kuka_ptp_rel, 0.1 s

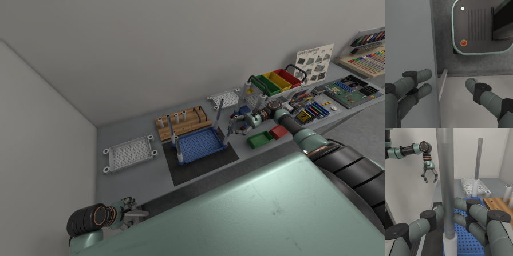R joints -5 53 76 131 -98 -16, 379 -347 226, 0 98 -19, 100 0 1, 8, tips 0 -13 145, 12 13 147, -12 12 147. L joints -35 8 134 16 -96 1, 236 218 63, 4 -16 -99, -99 10 -5, 46, tips 0 32 146, 12 -31 147, -12 -31 147. Torso joints 756. Base. Head -22 55. Camera 118 -28 755, 53 -21 -82, -37 -93 0

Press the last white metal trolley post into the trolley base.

R: PTP_REL {A1 0.34, A2 -0.44, A3 -0.52, A4 -0.51, A5 -0.32, A6 -0.13}
R: GRIP(0.0)
L: GRIP(45.3)
